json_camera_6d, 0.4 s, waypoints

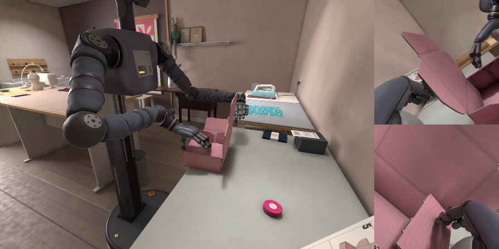R 40 104 739, 31 91 28, 92 -22 -33, 96, tips 16 -10 123, 20 98 126, 4 106 126, -12 107 121, -28 104 102. L 272 -20 933, -15 94 -29, 19 32 93, 96, tips 15 12 123, 21 -104 125, 4 -106 126, -13 -107 121, -28 -105 102. Base. Camera 1316, -1 -93 -37
{"right": {"position": [0.040, 0.104, 0.739], "rotation": [0.243, -0.361, 0.900, 0.918, -0.216, -0.334], "gripper": 0.096, "thumb": [0.016, -0.010, 0.123], "index": [0.020, 0.098, 0.126], "middle": [0.004, 0.106, 0.126], "ring": [-0.012, 0.107, 0.121], "little": [-0.028, 0.104, 0.102]}, "left": {"position": [0.272, -0.020, 0.933], "rotation": [-0.970, -0.080, 0.228, 0.192, 0.320, 0.928], "gripper": 0.096, "thumb": [0.015, 0.012, 0.123], "index": [0.021, -0.104, 0.125], "middle": [0.004, -0.106, 0.126], "ring": [-0.013, -0.107, 0.121], "little": [-0.028, -0.105, 0.102]}, "base": [0.000, 0.000, 0.000]}

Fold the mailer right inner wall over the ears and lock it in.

{"right": {"position": [0.040, 0.105, 0.739], "rotation": [0.244, -0.361, 0.900, 0.919, -0.211, -0.334], "gripper": 0.093, "thumb": [0.015, -0.008, 0.124], "index": [0.021, 0.095, 0.127], "middle": [0.004, 0.106, 0.126], "ring": [-0.012, 0.107, 0.121], "little": [-0.028, 0.104, 0.102]}, "left": {"position": [0.272, -0.020, 0.932], "rotation": [-0.970, -0.079, 0.228, 0.192, 0.319, 0.928], "gripper": 0.096, "thumb": [0.015, 0.012, 0.124], "index": [0.021, -0.098, 0.126], "middle": [0.004, -0.106, 0.126], "ring": [-0.013, -0.107, 0.121], "little": [-0.028, -0.105, 0.102]}, "base": [0.000, 0.000, 0.000]}
